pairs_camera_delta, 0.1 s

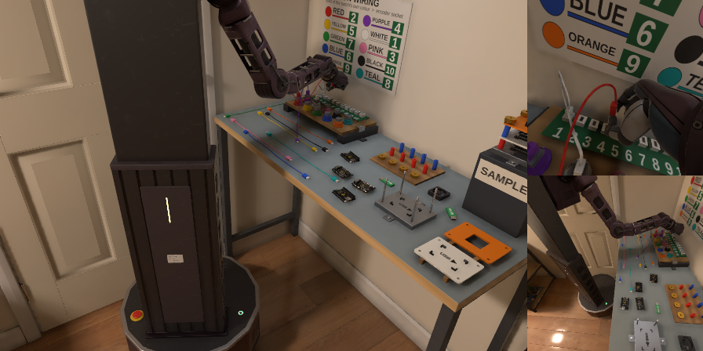R 275 -337 1561, -3 52 86, 89 -37 26, 1, tips 15 28 90, 16 47 91, 6 38 52, -9 37 47, -19 35 42. Base. Camera 1446, 1 -85 -53

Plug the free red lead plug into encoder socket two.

position x=+11 y=+10 z=-55 rotation rx=-4.9 ry=+11.0 rz=-7.6 grip=-1 thumb thumb_x=+1 thumb_y=+14 thumb_z=-7 index index_x=+2 index_y=-13 index_z=-7 middle middle_x=+0 middle_y=+0 middle_z=+1 ring ring_x=+0 ring_y=+0 ring_z=+1 little little_x=+0 little_y=+0 little_z=+1 | base forward=+0 left=+0 turn_left=+0.0
